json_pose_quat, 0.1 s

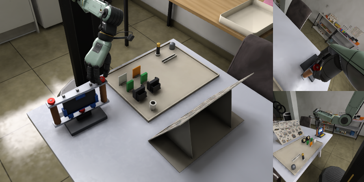R 559 152 955, 1 0 -100, 80 -61 1, 29, tips 20 32 149, 31 80 150, 8 80 150, -14 48 79. Base. Camera 1455 265 1778, -70 3 -71, 4 100 1
{"arm": {"position": [0.559, 0.152, 0.955], "rotation": [0.001, 0.896, 0.444, 0.004], "gripper": 0.029, "thumb": [0.020, 0.032, 0.149], "index": [0.031, 0.080, 0.150], "middle": [0.008, 0.080, 0.150], "ring": [-0.014, 0.048, 0.079]}, "base": [0.000, 0.000, 0.000]}

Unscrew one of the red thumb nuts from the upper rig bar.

{"arm": {"position": [0.560, 0.152, 0.955], "gripper": 0.025, "thumb": [0.020, 0.031, 0.149], "index": [0.031, 0.073, 0.150], "middle": [0.008, 0.075, 0.150], "ring": [-0.014, 0.049, 0.080]}}
